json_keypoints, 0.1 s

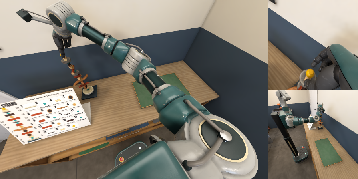R 702 113 397, -6 37 -93, 99 17 1, 19, tips 15 23 125, 15 70 126, 7 43 74, -10 40 65, -21 40 59. Base. Head -28 55. Camera 119 -35 687, 51 -27 -82, -46 -89 0
{"arm": {"points": [708.8, 68.1, 508.1, 682.7, 109.7, 396.9, 721.1, 116.1, 397.1], "thumb": [14.7, 22.8, 124.8], "index": [14.9, 70.0, 125.5], "middle": [6.7, 43.4, 73.8], "ring": [-9.9, 40.1, 65.5], "little": [-21.4, 39.7, 58.8]}, "base": [0.0, 0.0, 0.000], "head": [-0.481, 0.955]}

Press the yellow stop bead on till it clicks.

{"arm": {"points": [707.6, 69.3, 513.2, 682.4, 109.2, 401.2, 721.2, 115.7, 401.7], "thumb": [14.8, 22.6, 124.8], "index": [14.4, 69.6, 125.5], "middle": [6.7, 43.5, 74.1], "ring": [-9.9, 40.1, 65.8], "little": [-21.3, 38.9, 59.3]}, "base": [-0.1, -0.1, 0.000], "head": [-0.480, 0.955]}
